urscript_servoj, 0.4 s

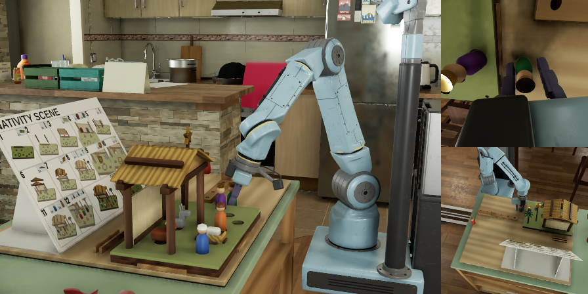R joints -29 14 33 115 -47 50 55, 344 356 38, 33 8 -94, 26 -97 0, 34. Torso joints 387. Base. Camera -1 1565 446, 29 -93 -21, -95 -30 0
servoj([-0.5127, 0.2523, 0.5736, 2.0105, -0.8127, 0.8779, 0.9633])
rq_move(133)
set_torso([0.387])
set_base([0.000, 0.000, 0.0000])

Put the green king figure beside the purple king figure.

servoj([-0.5128, 0.2515, 0.5726, 2.0157, -0.8136, 0.8723, 0.9687])
rq_move(186)
